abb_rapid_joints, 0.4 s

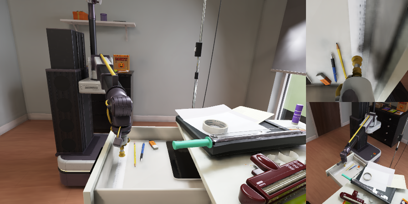R joints 71 83 180 180 0 -83 4, 316 -791 32, 0 0 -100, -97 -25 0, 40. Torso joints 468. Camera 394 -1347 401, 5 96 -27, 100 -4 4
MoveAbsJ [71.4,83.3,180.2,180.2,0.1,-83.5,4.3], vmax, fine, tool0;
g_MoveTo 40.0;
Set_torso [467.8];

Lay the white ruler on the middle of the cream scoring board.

MoveAbsJ [71.5,82.8,180.4,180.4,0.1,-83.0,4.3], vmax, fine, tool0;
g_MoveTo 0.0;
